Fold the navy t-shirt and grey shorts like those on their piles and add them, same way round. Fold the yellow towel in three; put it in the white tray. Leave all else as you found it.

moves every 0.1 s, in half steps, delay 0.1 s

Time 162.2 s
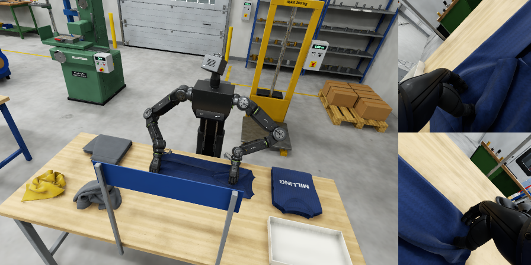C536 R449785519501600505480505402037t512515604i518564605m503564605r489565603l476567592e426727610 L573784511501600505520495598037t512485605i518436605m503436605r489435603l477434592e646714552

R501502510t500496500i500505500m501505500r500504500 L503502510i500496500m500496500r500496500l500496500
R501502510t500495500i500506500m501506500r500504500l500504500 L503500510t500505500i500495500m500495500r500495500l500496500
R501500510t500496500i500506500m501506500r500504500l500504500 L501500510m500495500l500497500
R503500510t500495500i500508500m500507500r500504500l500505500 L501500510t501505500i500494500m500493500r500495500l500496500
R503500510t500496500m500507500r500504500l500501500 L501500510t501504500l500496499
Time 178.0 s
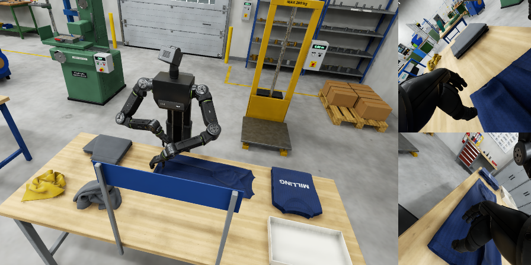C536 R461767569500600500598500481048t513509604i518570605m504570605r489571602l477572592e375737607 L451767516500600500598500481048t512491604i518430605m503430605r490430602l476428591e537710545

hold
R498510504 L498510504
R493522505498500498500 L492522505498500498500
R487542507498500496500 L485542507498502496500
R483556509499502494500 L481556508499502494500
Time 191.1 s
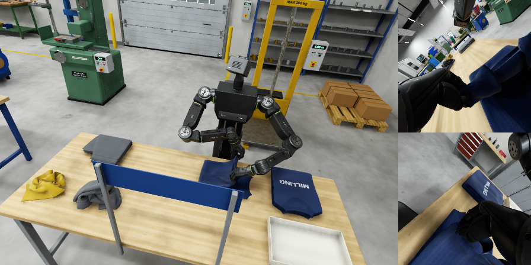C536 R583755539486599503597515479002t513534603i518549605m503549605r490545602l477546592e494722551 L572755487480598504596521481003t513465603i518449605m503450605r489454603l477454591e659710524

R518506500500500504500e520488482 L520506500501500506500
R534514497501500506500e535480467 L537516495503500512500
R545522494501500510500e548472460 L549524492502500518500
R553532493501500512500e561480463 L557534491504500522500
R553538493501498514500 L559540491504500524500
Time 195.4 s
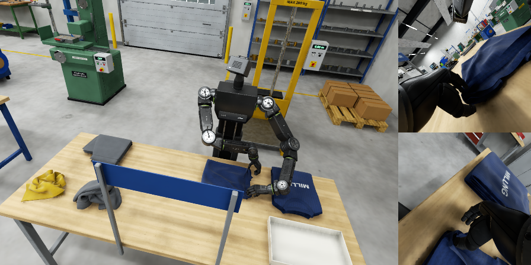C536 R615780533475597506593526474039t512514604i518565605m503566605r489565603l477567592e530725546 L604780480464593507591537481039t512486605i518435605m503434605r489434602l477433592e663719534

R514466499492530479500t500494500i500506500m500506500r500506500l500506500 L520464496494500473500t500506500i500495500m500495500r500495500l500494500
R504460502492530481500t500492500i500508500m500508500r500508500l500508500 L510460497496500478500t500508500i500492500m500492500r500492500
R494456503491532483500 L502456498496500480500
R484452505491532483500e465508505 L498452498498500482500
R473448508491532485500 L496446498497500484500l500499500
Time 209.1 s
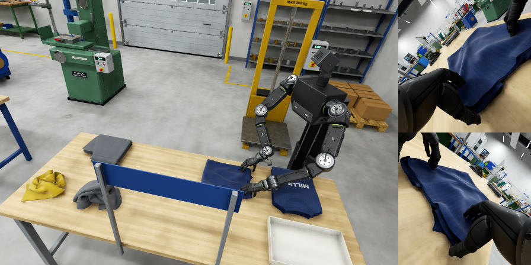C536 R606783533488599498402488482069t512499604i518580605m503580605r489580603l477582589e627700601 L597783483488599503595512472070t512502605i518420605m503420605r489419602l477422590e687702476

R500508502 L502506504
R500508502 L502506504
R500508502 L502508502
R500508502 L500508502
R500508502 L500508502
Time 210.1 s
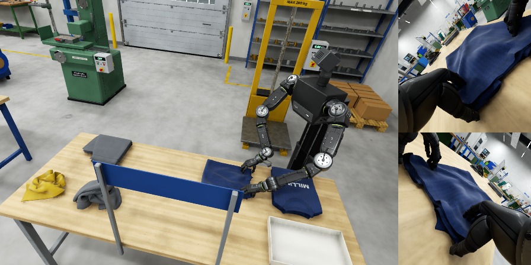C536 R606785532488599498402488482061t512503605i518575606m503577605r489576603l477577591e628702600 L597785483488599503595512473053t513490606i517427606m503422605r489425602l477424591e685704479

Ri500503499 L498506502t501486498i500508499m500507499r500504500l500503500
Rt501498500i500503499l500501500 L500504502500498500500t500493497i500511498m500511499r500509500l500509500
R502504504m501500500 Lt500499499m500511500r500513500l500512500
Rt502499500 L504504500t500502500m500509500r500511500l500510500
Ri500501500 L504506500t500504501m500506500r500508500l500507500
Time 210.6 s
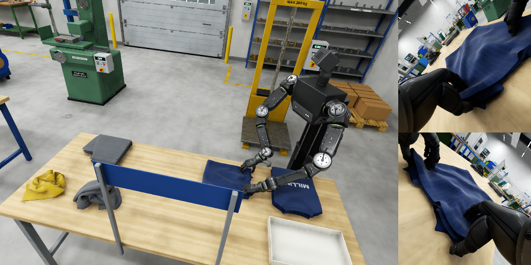C536 R606785532489599498402488482065t512501604i518579605m504578605r490579603l476579590e628702600 L597786483487599503595513473029t513477603i517437605m503433605r489437603l477436592e685705479

R502506502 Lr500505500l500505500
Rt501498500i500499501m500501501 Lt499503500i500502500
Lt499503500r500503499
hold
Rt500502500m499500500r500495500l500496501 Lt500504501i500500501m500502501r500499500l500499501
Rt500510500i500495500m500498499r500494500 Lt500508501i500494501m500497501r500492501l500494501
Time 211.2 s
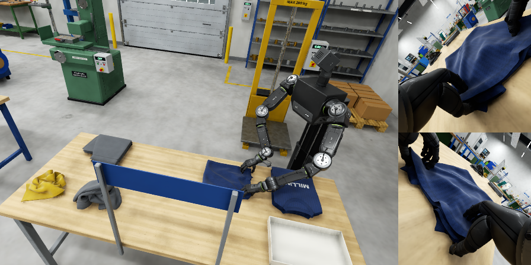C536 R606785532488599498402488482065t513501604i518579606m504578606r490578603l477578591e628702600 L596786483487599503595513473032t513481604i517438605m503434605r489443602l477441592e685705480

R502506502500502504500t501516500i500492500m500496499l500497501 L506506501500500500500m500498500r500490500l500492500
R502506502t501525498i500488500m500493499r500497500l500498501 Lt500512500i500490500m500493500r500489500l500486499
R500506502499500506500t502524497i500488500m500492500r500496500l500496500 L502508500500500502500t500508500i501496500m500499500r500495499l500494499
Rt501520496i500487499m500490500r500493500l500492500 Lt499512500i501495499m500498500r500496500l500496499
R502504502500500504500t501509498i500488499m500490500r500490500l500491500 L504506502500500502500t499510501i501499500m500502500r500501500l500502500
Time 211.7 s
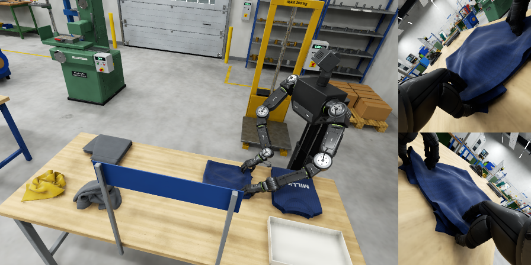C536 R606786532486599497403486482028t514528602i518568606m504570605r490570602l477570592e629702600 L597786483486599504595514473041t514485604i518432605m503431605r489431602l477429592e686705480

R504504502500500504500t500501500m500491500r500490500l500491500 L506506503502500504500t498510501i500499500r500501500
R504506502t499497501i500494499m500495500r500494500l500495500 Lt499502501m500500501r500505500l500505500
R504506502500500504500t499491502i500498500m500499500r500499500l501500500 L506506501502500504500t500493500i499505500m500501500r500505500l500506500
Rt499489502i499500500l500502500 L506506501502500504500t500485497i499509499m500504499
R504506502500500504500t499489502r500502500l500503500 L504506502501500506500t501479495i500513499m500506499r500503500
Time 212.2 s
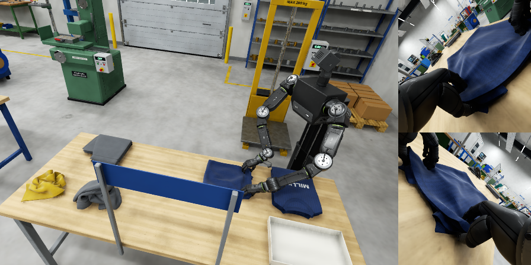C536 R606786532483598497403482482028t513523603i518563605m504564605r490562603l477564592e630703600 L597786483484599504595517473032t513478603i517435605m503433605r489435602l477434592e687706480

R502506502498500504500t499496501m500501500r500498500l500498500 L502504502501500506500t501482495i500512498m500508499r500504500l500503500
R504506502497500506500t500504500i500496500m500499500r500496500l500496500 L504502502501500506500i500511498m500508499r500505500l500505500
R504508502497500506500t501512498i500492499m500496500 L504504502501500506500t500493498i500510498m500507499r500506500l500506500
R502506502499500508500t502519495i500488498m500494499 L504506502501500508500i500508499m500506500r500505500l500505500
R502506502499500508500t502516495i500488498m500494499r500497499l500498500 L502506500501500508500t500496499i500508499m500505500r500504500l500504500
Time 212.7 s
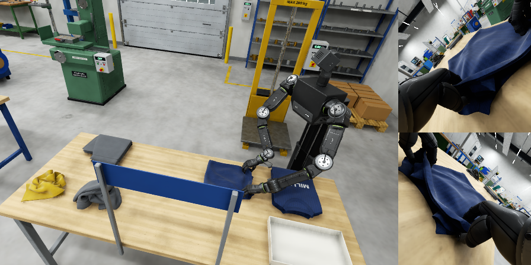C536 R606786532479598496404478483016t514532602i517560605m504562605r490560603l477561592e631704599 L597786483479598506594522474005t514461599i518445604m504442604r489443602l477441592e688708482

R504504504499500510500t501511496i500488497m500494499r500496499l500497500 L504506500501500510500t501495498m500505499r500503500l500504500
R506506505497500510500t500507497i500489497m500494499r500496500l500496500 L506506501503500510500t501493498i499508498m500506499r500504500
R506506503497500512500r500496500 L506506501503500512500i499508498l500503500
R504508502497500514500t500507497i499489497l500497500 L506506501505500514500i500509497m500505499
R504508502497500516500m500496499r500497500 L506506501505500516500t501492497i500510497m500506499r500503500l500502500
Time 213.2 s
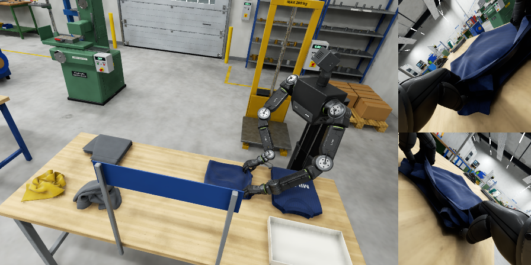C536 R606786532471596495406471483006t515539600i518556604m503557604r490556602l477556592e633705598 L597786483472596508592530474003t514460600i517446604m503444604r489447603l477446592e691712485

R504506502497500516500 L504506500505500516500
R504506504499500514500m500496499 L504506500503500512500l500501500
Rr500497499 L502508502501500508500l500501500
R502506502500500504500t500507497l500499500 L502506502r500502499l500501500
R502506502
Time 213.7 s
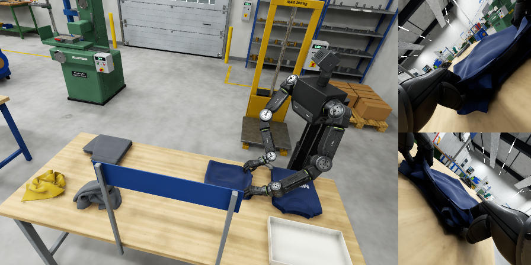C536 R606787532463593494409462483004t515539600i517556604m503556604r489555603l476555592e636707597 L597787483464593511589538474002t514460600i518446605m503445605r489448603l477448592e692715489

Ri500489497
R502506504
Rm500496499 L502506502i499511497
R500508504r500497500
Lt501492496m500506498
R502506502 Lr501502500l500501500
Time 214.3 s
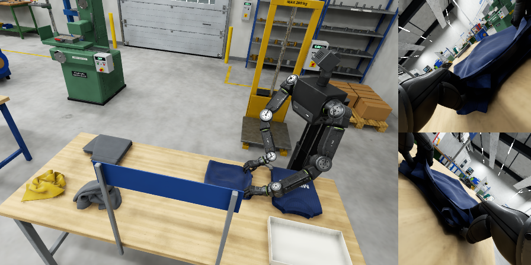C536 R606787532462592493409462483004t515539600i517556604m503556604r489555603l476554592e636707597 L597787483463592510589538474002t514460600i517446605m503445605r489448602l477448592e692715490

hold
R502508502
L500506500
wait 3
R500504504 L500504502500498496500t501492497
R499502506500502496500e497506510 L502500502499498494500t500497499i500508498m500504499r500500499l500498500
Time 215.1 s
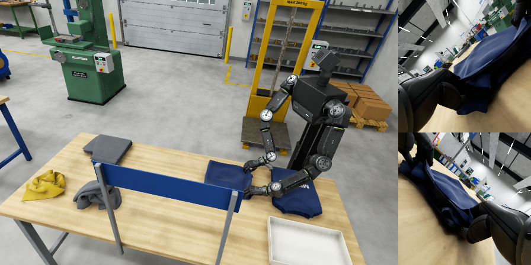C536 R606787532462592493409462483004t515539600i517556605m503556604r489555603l476554592e636707597 L597787483463592511589538474002t514460600i517446605m503445604r490449603l477449592e692715490

R497498506501502494500e495506516 L502494500499498492500t499512503i500498500m500497500r500493500l500492500
R497494506t500508497e492506519 L502490498497498492500t499527504i501487500m500488500r500484500l498484500
R497490506e492504519 L504484498497498492500t499534503i500480500m500481500r500479500l499480500
R497488506i500489497m500496499r500497499l500499500e494504518 L510482499497500492500t499541500i500473499m501476500r500483500l500483499
R499486506e497504516 L516482499499500492500t499542497i500482499r500486500l501488498
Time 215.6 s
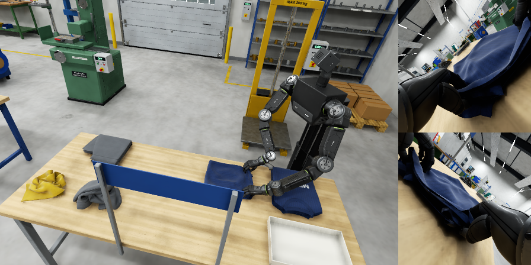C536 R605786533465593494408464484003t515539600i517555604m503555604r489554603l476554592e635708600 L597785483467594509591534475036t514479603i518430605m503430605r490430603l475429592e694713484

R500486504t500509496e499504516 L522484498499500492500t499538495i500493500m500493500r500491499l501493498
R500486502e499506514 L522488498499500492500t500530493r500495499l501495498
R500488500r500498500l501499500e501506514 L524488498499500492500t498519493i500502501
R502488500i499489497e501506512 L522484498499500494500t498500500i500503501m500501501r500501500l501500500
R502486504e501506512 L524482500499500494500t499478507i500507501m500503501r500506500l500505502
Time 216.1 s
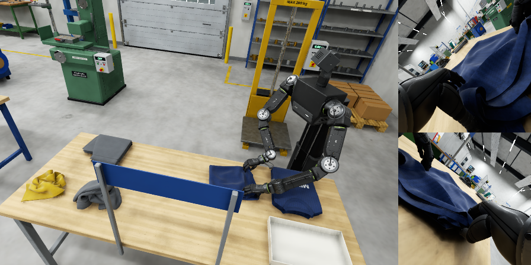C536 R605783533465593494408464484003t515538601i518554605m503554604r489552603l477553592e634709603 L600782482473596507593528475081t513522598i517419605m503419605r490419602l477419589e697708477

R502486504t500510496m501496499e501506512 L522484500499500494500t500467508i500510501m500506500
R502486504r501498499e503506512 L520486500499502494500t500495502i500498500m500499500r500497500l499498499
Rl500499500 L516490499t500501499i500494499r500495500l500496498
R502492502t500511495i500488496m500496499 L512492499498500496500t500501500i500499500m500502500r500499500l500499500
Rr500498500 Lt500487501i500507500m500506499r500508500l500506502
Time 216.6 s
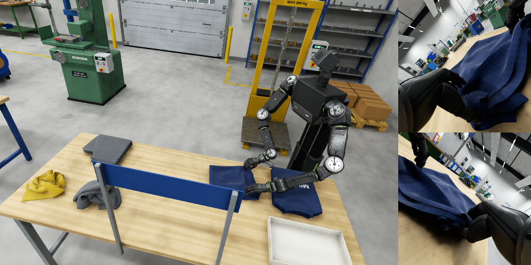C536 R605781533465593494408464484003t515538601i517554605m504554604r490551602l477552592e635710605 L604780481476597507593525474070t513503605i517421606m503420606r490420602l477420589e699704473

R502496502 L506496503t500479501i500511500m500508499
Lt500504499i500497499m500501500r500498500l500498499
Lt500501499i500499499m500503500r500499500l500499500
Rm500496499 Lt500498499i500502500m500504500r500505500l500506501
Rl500499500 Lt500506499i500494500m500493500r500496500l500501500
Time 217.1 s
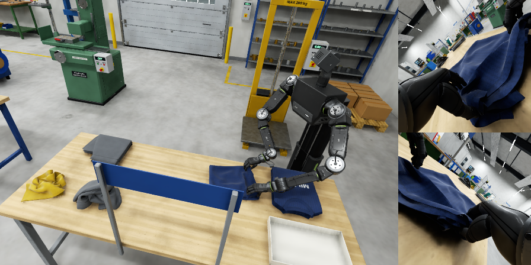C536 R605781533465593494408464484003t515538601i518554605m504554605r489551603l477551592e635710605 L605780481477597506594524474054t513494606i517427605m503428605r490425602l477423591e699703472

Rt500512495 Lt500510499r500493500l500494498
Rr500498499 Lm500492500l500493498
Rm500495498
Ri499487496 Lr500499500l500498499
hold
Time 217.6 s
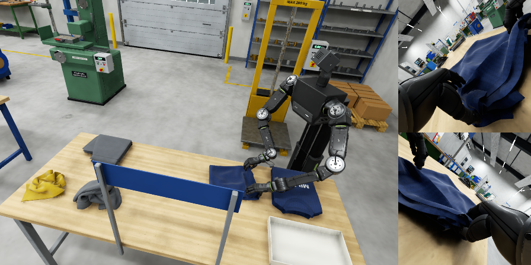C536 R605781533465593494408464484003t514538602i517554605m503553605r489550603l477550592e635710605 L605780481477597506594524474070t513502605i518420605m503420605r489419602l476418589e699703472

Rr500498500
hold
Rt501513494l500499500
Ll500501500
hold
Ll500501501
L502494502
L502488502
L504480502500502500500l500499500
L506470503
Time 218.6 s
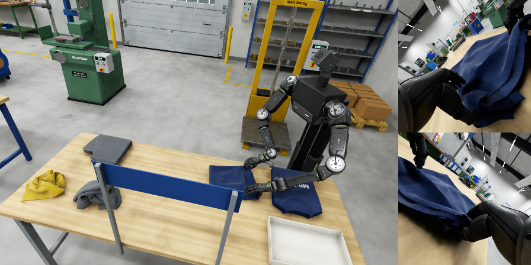C536 R605781533465593494408464484002t515538602i517554606m503553605r489550603l477549592e635710605 L605779481477597506594524474070t513502605i518420605m503420605r489419602l476419590e699702471

L510462503500500502500t500503500i500496500m500497500r500497500l500497498
L512458503500494502500
L516462505502490500500i500498500
L515468507502490500500m500499500
L515476507502490500500e521492492
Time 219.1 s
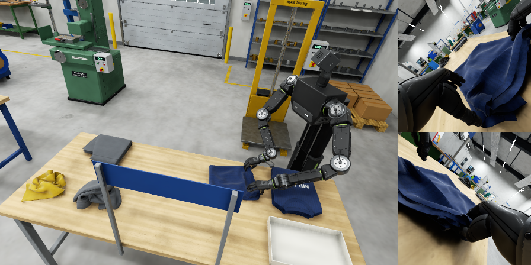C536 R605781533465593494408464484002t515538602i517554606m503553605r489550603l477549592e635710605 L607772481477597506594524478076t513505604i518416606m503417605r489416602l477419589e702696466

L510484505e514496495
L506490505e506496497
Le500498498
hold
hold
